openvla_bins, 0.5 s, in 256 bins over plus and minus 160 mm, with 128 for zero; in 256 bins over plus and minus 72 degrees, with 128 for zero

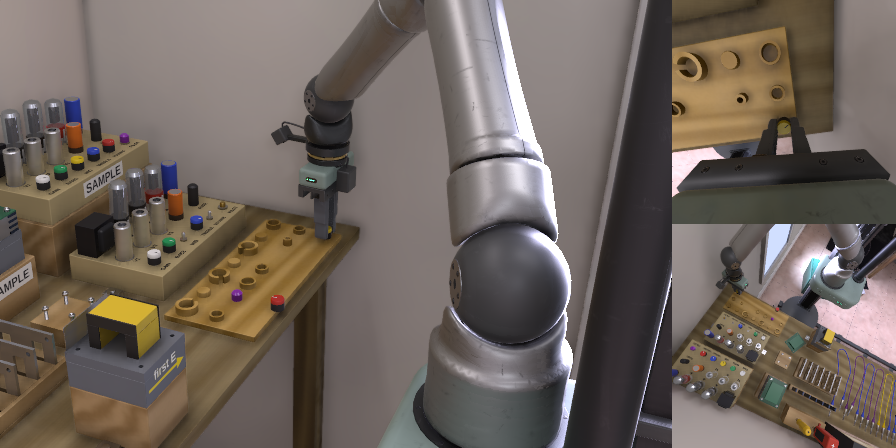R -18 6 1414, -3 90 44, 42 -39 82, 18. Camera 660, 3 -90 -44

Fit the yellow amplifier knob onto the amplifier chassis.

103 91 98 127 158 143 0
